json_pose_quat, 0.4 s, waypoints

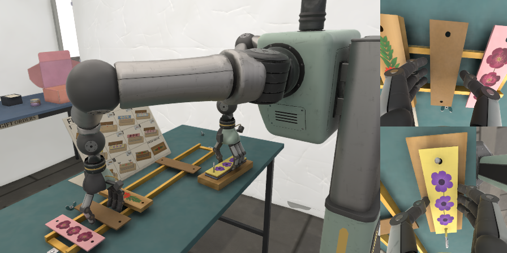R 341 -47 54, -4 0 -100, -100 2 4, 54, tips 0 -37 145, 23 34 147, 0 35 146, -23 34 146. L 481 433 32, 0 -2 -100, -11 99 -2, 66, tips 0 43 145, 23 -41 147, 0 -41 147, -23 -42 147. Base. Camera -225 821 554, 62 -71 -32, -76 -65 -3
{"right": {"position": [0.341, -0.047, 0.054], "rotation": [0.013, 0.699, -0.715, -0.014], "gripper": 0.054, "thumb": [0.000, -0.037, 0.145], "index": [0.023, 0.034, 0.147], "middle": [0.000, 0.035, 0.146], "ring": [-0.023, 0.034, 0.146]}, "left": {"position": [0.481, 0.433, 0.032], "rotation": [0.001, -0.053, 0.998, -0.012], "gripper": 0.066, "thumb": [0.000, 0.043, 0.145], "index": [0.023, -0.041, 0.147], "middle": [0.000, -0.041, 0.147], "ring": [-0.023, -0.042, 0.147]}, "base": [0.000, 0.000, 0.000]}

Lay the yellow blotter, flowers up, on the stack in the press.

{"right": {"position": [0.342, -0.047, 0.052], "rotation": [0.013, 0.698, -0.715, -0.014], "gripper": 0.057, "thumb": [0.000, -0.039, 0.145], "index": [0.023, 0.035, 0.147], "middle": [0.000, 0.036, 0.146], "ring": [-0.023, 0.035, 0.146]}, "left": {"gripper": 0.041, "thumb": [0.000, 0.034, 0.145], "index": [0.023, -0.033, 0.147], "middle": [0.000, -0.032, 0.147], "ring": [-0.023, -0.032, 0.147]}}
